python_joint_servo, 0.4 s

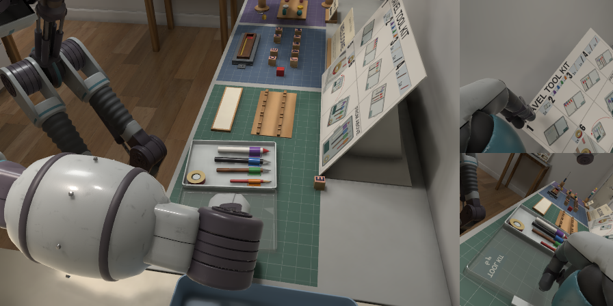R joints 113 42 -87 68 129 -90 -98, 778 -240 31, -7 10 -99, -51 85 13, 25, tips 24 26 133, 25 90 135, 9 54 93. L joints 87 73 -12 125 80 -104 38, 570 408 368, 0 0 -100, -100 0 0, 119, tips 21 14 152, 30 -130 154, 6 -130 154. Torso joints 348. Camera 1068 -568 643, -48 57 -66, 78 62 -3
right.servo_j([1.974, 0.738, -1.524, 1.181, 2.246, -1.565, -1.710])
right.gripper.move(0.025)
right.move_thumb(0.024, 0.026, 0.133)
right.move_index(0.025, 0.090, 0.135)
right.move_middle(0.009, 0.054, 0.093)
left.servo_j([1.515, 1.275, -0.207, 2.185, 1.393, -1.813, 0.667])
left.gripper.move(0.119)
left.move_thumb(0.021, 0.014, 0.152)
left.move_index(0.030, -0.130, 0.154)
left.move_middle(0.006, -0.130, 0.154)
torso.move(0.348)

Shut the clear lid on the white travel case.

right.servo_j([1.949, 0.734, -1.520, 1.195, 2.233, -1.540, -1.708])
right.gripper.move(0.017)
right.move_thumb(0.024, 0.031, 0.133)
right.move_index(0.026, 0.083, 0.135)
right.move_middle(0.009, 0.054, 0.092)
